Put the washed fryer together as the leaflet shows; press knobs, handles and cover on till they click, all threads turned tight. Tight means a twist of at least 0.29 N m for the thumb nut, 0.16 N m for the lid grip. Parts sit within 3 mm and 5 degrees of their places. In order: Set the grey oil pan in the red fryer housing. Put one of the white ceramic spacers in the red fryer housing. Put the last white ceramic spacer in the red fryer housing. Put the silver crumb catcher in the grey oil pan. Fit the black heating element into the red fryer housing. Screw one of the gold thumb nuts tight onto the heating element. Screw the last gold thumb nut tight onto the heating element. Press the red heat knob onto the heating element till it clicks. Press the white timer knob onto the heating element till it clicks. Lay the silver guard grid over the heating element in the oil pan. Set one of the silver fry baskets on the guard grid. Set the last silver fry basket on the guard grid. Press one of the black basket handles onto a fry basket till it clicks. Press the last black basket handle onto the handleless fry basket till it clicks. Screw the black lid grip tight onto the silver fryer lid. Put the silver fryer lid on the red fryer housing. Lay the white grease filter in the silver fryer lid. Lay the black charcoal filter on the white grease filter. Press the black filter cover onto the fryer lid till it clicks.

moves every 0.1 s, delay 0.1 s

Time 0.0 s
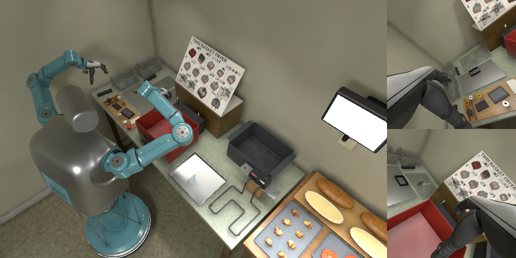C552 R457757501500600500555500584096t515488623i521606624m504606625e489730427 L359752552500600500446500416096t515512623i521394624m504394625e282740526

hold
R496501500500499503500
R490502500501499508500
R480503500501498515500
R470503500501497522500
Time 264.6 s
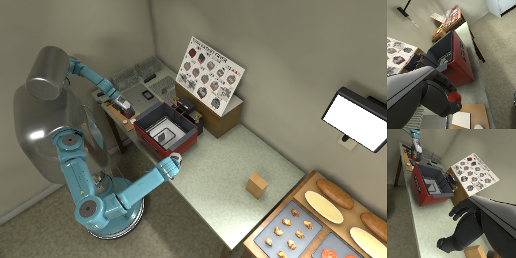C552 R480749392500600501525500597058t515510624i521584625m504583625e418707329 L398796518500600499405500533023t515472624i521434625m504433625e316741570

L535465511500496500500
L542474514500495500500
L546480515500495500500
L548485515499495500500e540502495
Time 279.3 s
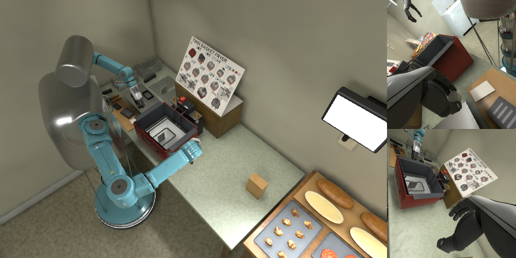C552 R501749412500600501524500597058t515510624i521584625m504583625e440707348 L411802544500600500434500575022t515472624i521434625m504434625e333736589

L530457491500497500500
L534460490500496500500
L537464489500496501500
L539466488500496500500
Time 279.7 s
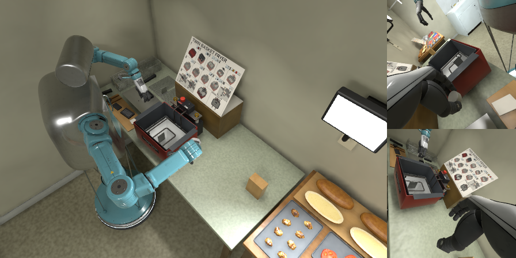C552 R501749412500600500524500597058t515510624i521584625m504583625e440707348 L424784540500600500430499572022t515472624i521434625m504434625e345738590

L541469487500495500500
L542471487500495500500
L545476486500495500500
L547481486500495500500
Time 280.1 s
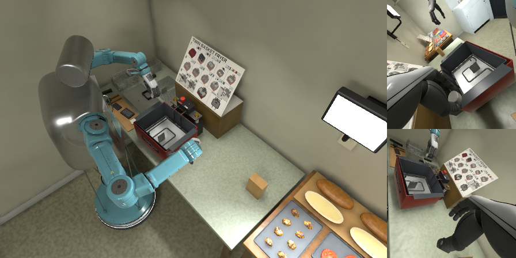C552 R501749412500600500524500597058t515510624i521584625m504583625e440707348 L441771535499600500426499567022t515472624i521434625m504434625e365740587

L548484485500495500500t500490498i500507498
L549486485500495499500t500489497i500508497m501503499
L550489485500494499500t500487496i500509497m501504499
L550493485500494499500t501486496
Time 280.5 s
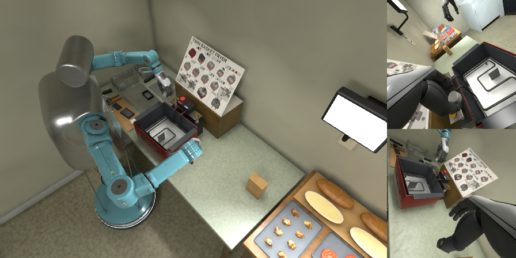C552 R501749412500600500524500597058t515510624i521584625m504583625e440707348 L461763529498600500421499561022t515472624i521435625m504434625e386739578

L550498484500494499500
L549505485500494499500
L547515486500495499500
L541522488500496499500
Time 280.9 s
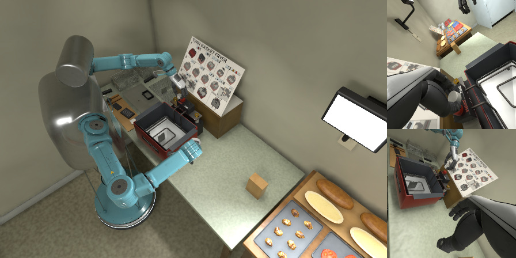C552 R501749412500600500524500597058t515510624i521584625m504583625e440707348 L482762522498600499416498554022t514471624i521435625m504434625e402735566

L524517493501497499500
hold
L501502501500500499500t502489497i499507498m500504499
Lt502492498i499505499m500503499
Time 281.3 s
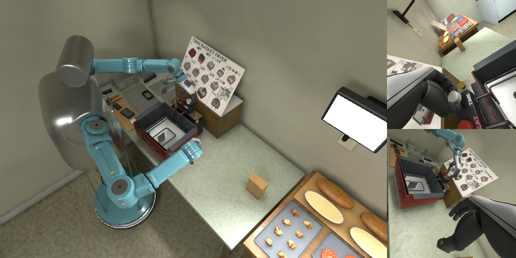C552 R501749412500600501524500597058t515510624i521584625m504583625e440707348 L493768518498600500414498550022t514471624i521435625m504434625e409734557

hold
L500500500
L500500500500500499500
L500500500500500498500
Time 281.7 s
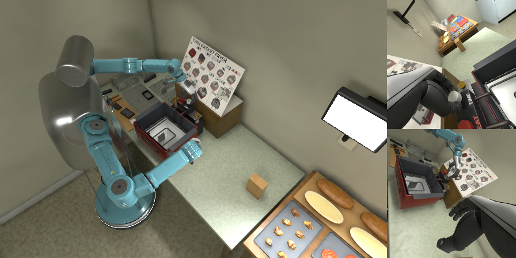C552 R501749412500600501524500597058t515510624i521584625m504583625e440707348 L494768518498600500414499551022t515472624i521434625m504434625e409734557

L500505500
L500510500
L500512500
L500511500
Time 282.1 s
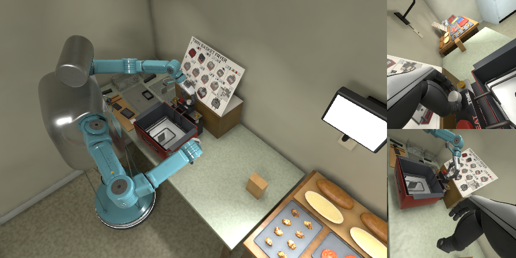C552 R501749412500600501524500597058t515510624i521584625m504583625e440707348 L494770518500600500414500551022t515472624i521434625m504434625e408736557

L500508500
hold
hold
hold
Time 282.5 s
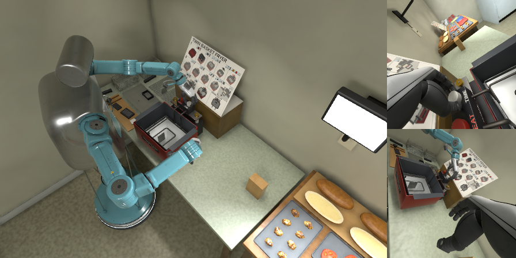C552 R501749412500600501524500597058t515510624i521584625m504583625e440707348 L494774519500600500414500551022t515472624i521434625m504434625e407737556

hold
Lt500493499i500505499m500502500
Lt500498500i500502500m500501500
Lt500501500i500499500m500499500
Li500498500
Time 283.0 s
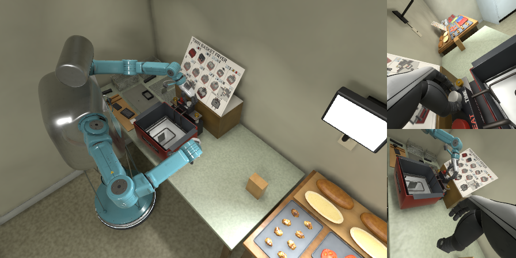C552 R501749412500600501524500597058t515510624i521584625m504583625e440707348 L494774518500600500414500551024t515473624i521434625m504434625e407737556

Lt500501500i500498500m500498500
Lt500502500i500497500m500497500
Lm500497500
Lt500502500
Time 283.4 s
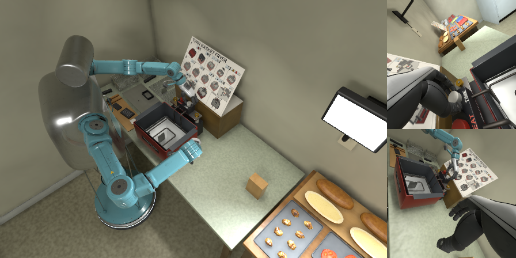C552 R501749412500600501524500597058t515510624i521584625m504583625e440707348 L494774518500600500414500551028t515475624i521431625m504431625e407737556

Li500499500m500498500
Lt500502500i500499500
L500499500i500499500
L500496500
L499491501
L494486503e498493509
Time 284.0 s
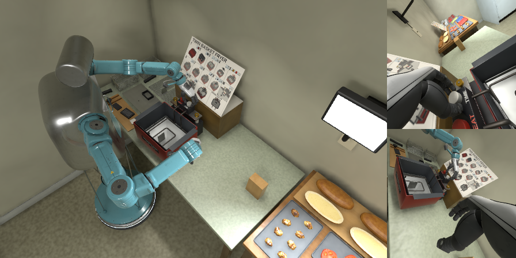C552 R501749412500600501524500597058t515510624i521584625m504583625e440707348 L494773518500600500414500551033t515477624i521429625m504429625e408737556

L490486505
L489495507
L490505505
L494511503
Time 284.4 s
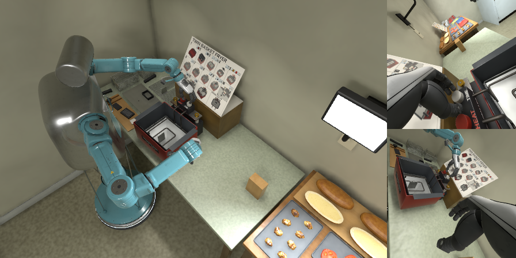C552 R501749412500600501524500597058t515510624i521584625m504583625e440707348 L490768520500600500414500551033t515477624i521429625m504429625e406735561

L498512501
L499515501i500499500
L499518501m500499501
L499518502i500498501m500498501
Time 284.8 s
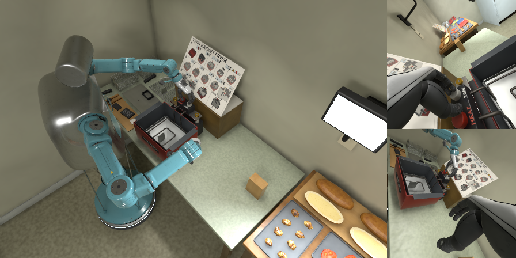C552 R501749412500600501524499597058t515510624i521584625m504583625e440707348 L489770521502600499414503551032t515477624i521430625m504430624e404737562

Li500497501m500497502
Li500496502
L498517502i500495502m500496502
hold
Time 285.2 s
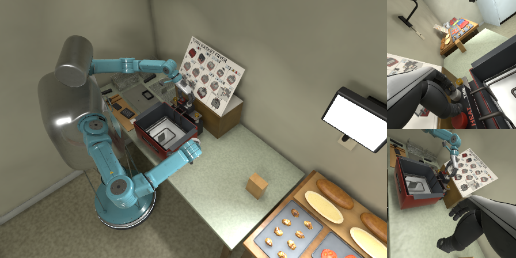C552 R500749412500600501524499597058t515510624i521584625m504583625e440707348 L489770520503600498414504551031t515477624i521432624m504431624e404738562

L498514502i500494502m500495503
L498510502
L499501502t500501501i501493502m500495503
L499492501
L500482500
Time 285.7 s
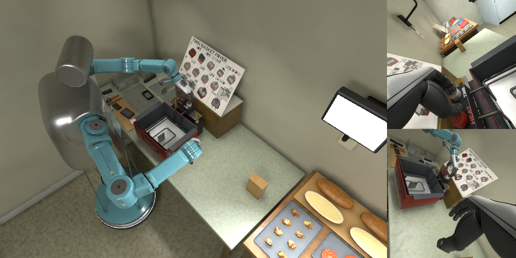C552 R501749412500600501524500597058t515510624i521584625m504583625e440707348 L489770521502600499414502551034t515477624i521428626m504428626e404737562

L500475500i500502499m500500499
L500483500i499504499m500503498
L500494500t500500499
hold
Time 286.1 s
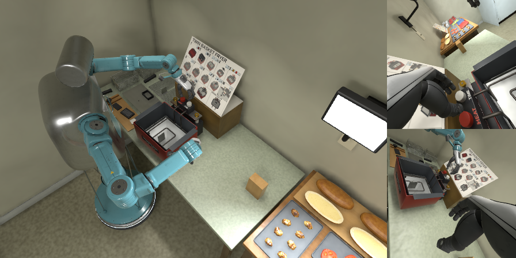C552 R501749412500600501524499597058t515510624i521584625m504583625e440707348 L489762521500600500414500551036t515478625i521427626m504427626e405733562

hold
R497502507501501500500t500503500i500497500m500497500 L494494500500498500500
R493504516502503499500t500505500i500495500m500495500 L486488501500496500500
R488509528504505499500i500495500 L474480502500494500500
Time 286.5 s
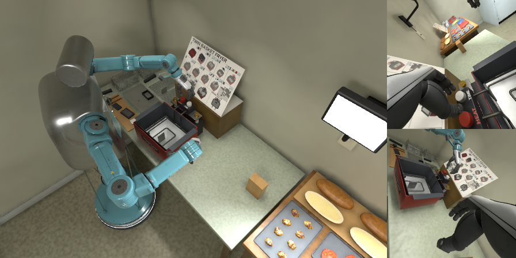C552 R500749413500600501524499597058t515510624i521583625m504583625e440707348 L488761521500600500413500550035t515478624i521428626m504428626e405733563

R485515538506507498500t500505500i500496500m500496500 L463475502500492500500
R483520543506507498500t500505500i500497500m500498500 L456473503500489500500
R483524543506507498500t501519497i500488499m500494499 L453475503500488501500e479493523
R483526542506507498500t500503500i500498500m500499500 L451477502500488501500
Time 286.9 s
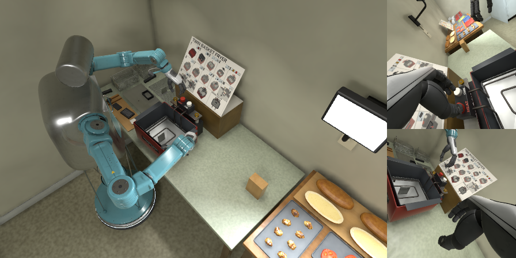C552 R495755428503600508533492594046t515516624i521578625m504577625e440708348 L474752522501600500408501539035t515478624i521428626m504428626e398733571

R483526542506508497500t500497500i500502500m500501500 L451477502500488501500
R482527542506508497500 L450478503500488501500
R483528541506507497500 L450479503500488501500
R484531539506506497500 L450484503500488501500
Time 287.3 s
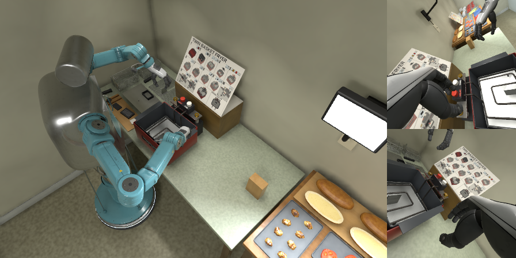C552 R488766446507599515543483589042t515519624i521576625m504577625e446713352 L453742523501600500402501522035t515478624i521428626m504428626e390729579

R486531534505506498500 L453489502500488501500e484481516
R492519521503504498500t500499500 L470495501500492501500e488482513
R498506507 L488498501
hold
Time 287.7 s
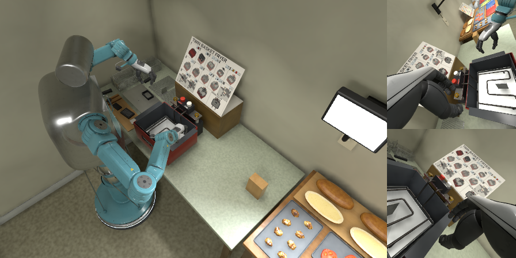C552 R482778460511597521549476584045t515518624i521577625m504577625e452723359 L435737524501600501400501507035t515478624i521428626m504428626e384723585

hold
hold
hold
L500500499
hold
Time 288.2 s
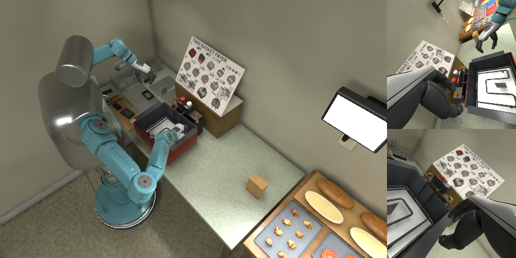C552 R482778460512597521549476584045t515517624i521577625m504577625e452723359 L434737524500600500400500506035t515478624i521428626m504428626e384723585

hold
L499500500
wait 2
B497502500
B489508500
